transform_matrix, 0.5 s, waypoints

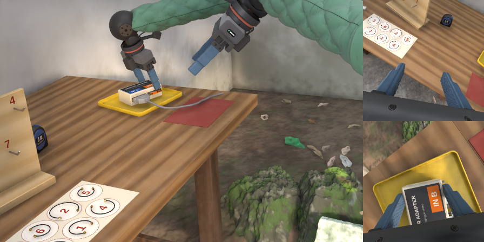R 556 -980 848, -31 -5 -95, -18 98 1, 69. L 672 -454 1063, 58 -42 -70, -59 -81 0, 66. Camera 1187 462 1390, -42 -82 -40, -87 48 -8
right matrix: -0.934 -0.182 -0.307 0.556 -0.176 0.983 -0.046 -0.980 0.310 0.011 -0.951 0.848; gripper: 0.069
left matrix: 0.562 -0.590 0.580 0.672 -0.410 -0.808 -0.424 -0.454 0.719 0.001 -0.696 1.063; gripper: 0.066

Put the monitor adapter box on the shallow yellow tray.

right matrix: -0.935 -0.182 -0.303 0.557 -0.178 0.983 -0.040 -0.980 0.305 0.017 -0.952 0.853; gripper: 0.100
left matrix: 0.562 -0.591 0.579 0.672 -0.411 -0.807 -0.425 -0.454 0.718 0.001 -0.696 1.063
